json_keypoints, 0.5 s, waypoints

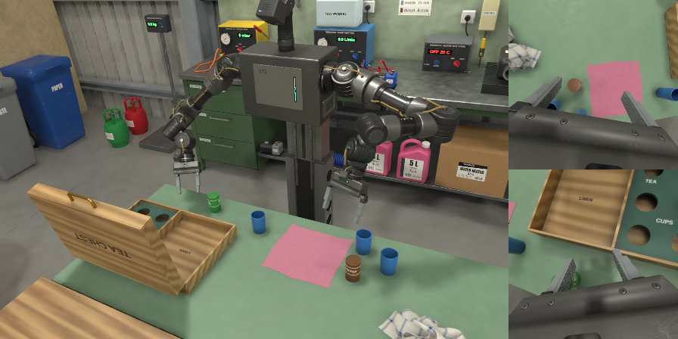R 447 -280 132, 50 32 -81, 51 -86 -2, 69. L 462 403 259, 41 -12 -90, -27 -96 1, 110. Base. Camera 1472 812 1102, -69 -50 -52, -54 84 -9
{"right": {"points": [387.2, -317.8, 228.7, 423.7, -241.4, 132.7, 469.5, -318.1, 130.6]}, "left": {"points": [412.8, 417.7, 367.1, 445.0, 340.8, 259.0, 479.6, 466.1, 258.4]}, "base": [0.0, 0.0, 0.000]}

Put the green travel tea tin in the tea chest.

{"right": {"points": [320.3, -276.7, 227.9, 334.4, -189.7, 135.0, 403.4, -246.5, 135.3]}, "left": {"points": [412.7, 417.7, 367.1, 444.9, 340.9, 259.0, 479.5, 466.2, 258.4]}}
